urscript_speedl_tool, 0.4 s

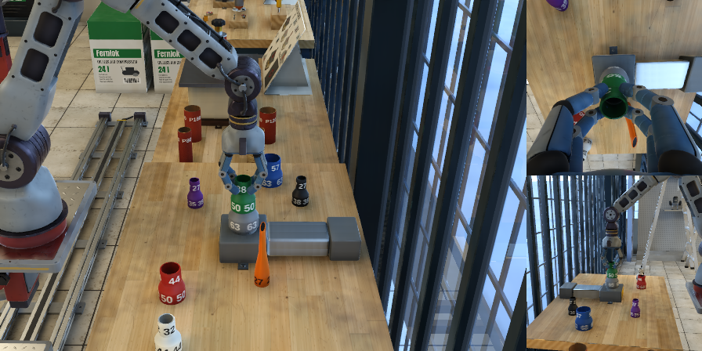R -35 718 1187, 0 100 1, 100 0 0, 14, tips 19 -16 146, 18 15 146, -18 15 145, -18 -16 146. Camera 896, 1 50 86, 100 -1 0

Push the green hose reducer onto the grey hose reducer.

speedl(in_tool([0.001, 0.001, -0.004, 0.00, 0.00, 0.00]), a=5)
rq_move(222)
set_thumb([0.002, -0.027, 0.009])
set_index([-0.005, 0.037, 0.015])
set_middle([-0.005, 0.037, 0.012])
set_ring([-0.005, -0.042, 0.015])
